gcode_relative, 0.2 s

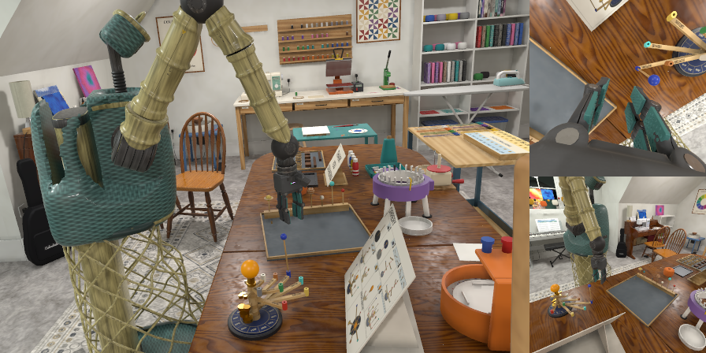R 530 -412 985, 3 -2 -100, -97 -24 -2, 39. Base. Camera 132 -1646 1560, 24 92 -32, 96 -27 -8

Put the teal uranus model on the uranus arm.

G91 G1 X30.2 Y38.3 Z-2.5 A0.3 B0.4 C0.9 S38.5
